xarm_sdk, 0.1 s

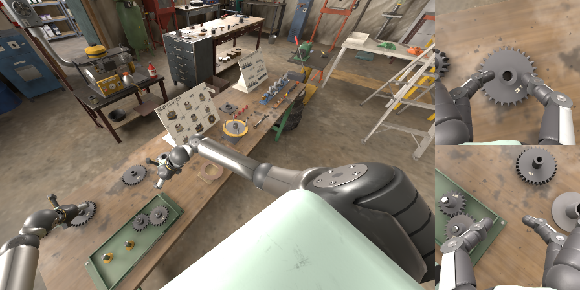R 582 -9 140, 34 50 -80, 86 -52 5, 46, tips 0 -32 144, 23 103 129, 0 31 146, -23 103 129. L 687 367 51, 55 5 -84, 3 -100 -4, 40, tips 0 31 145, 23 -102 130, 0 -27 146, -23 -102 130. Base. Camera 121 -42 799, 55 -36 -75, -55 -84 0
right.set_servo_cartesian([582.4, -8.8, 139.7, 176.7, -37.2, 61.0])
right.set_gripper_position(307)
right.move_thumb(0.0, -32.5, 144.3)
right.move_index(23.0, 102.5, 129.1)
right.move_middle(0.0, 30.8, 146.3)
right.move_ring(-23.0, 102.6, 129.1)
left.set_servo_cartesian([686.8, 367.1, 51.3, -177.5, -33.1, 0.5])
left.set_gripper_position(272)
left.move_thumb(0.0, 31.0, 144.9)
left.move_index(23.0, -101.8, 129.9)
left.move_middle(0.0, -27.0, 146.3)
left.move_ring(-23.0, -101.8, 129.9)
base.move(0.0, 0.0, 0.0)

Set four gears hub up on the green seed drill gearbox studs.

right.set_servo_cartesian([582.6, -8.8, 139.6, 176.7, -37.2, 61.0])
right.set_gripper_position(309)
right.move_thumb(0.0, -33.1, 144.3)
right.move_index(23.0, 103.0, 129.4)
right.move_middle(0.0, 30.9, 146.2)
right.move_ring(-23.0, 103.0, 129.4)
left.set_servo_cartesian([686.1, 366.6, 37.0, -177.4, -33.1, 0.4])
left.set_gripper_position(281)
left.move_thumb(0.0, 31.0, 145.0)
left.move_index(23.0, -103.1, 128.6)
left.move_middle(0.0, -28.3, 146.6)
left.move_ring(-23.0, -103.1, 128.6)
